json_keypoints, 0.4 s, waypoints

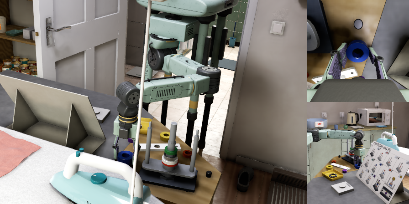R 750 155 21, 0 0 -100, 30 -95 0, 57. Camera 1670 732 760, -80 -42 -43, -50 86 8
{"arm": {"points": [750.2, 155.6, 140.8, 738.2, 192.3, 20.8, 761.4, 118.7, 20.8]}}

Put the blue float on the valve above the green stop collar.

{"arm": {"points": [749.5, 177.9, 280.5, 738.4, 211.4, 160.5, 760.3, 144.0, 160.6]}}
